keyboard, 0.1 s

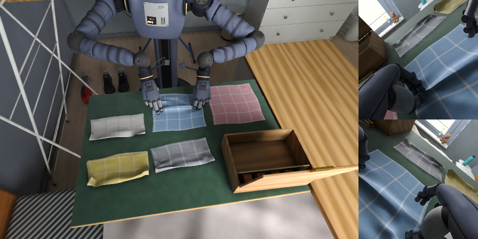R -99 762 621, 10 99 1, 25 -1 -97, 60, tips 14 9 125, 24 84 126, 7 84 125, -10 40 66, -21 39 60. L 84 786 640, -10 99 -3, -1 3 100, 0, tips 16 -44 122, 23 -57 124, 6 -56 123, -10 -43 56, -22 -42 51. Base. Camera 799, 0 82 58, 100 0 0

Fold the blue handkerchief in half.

-
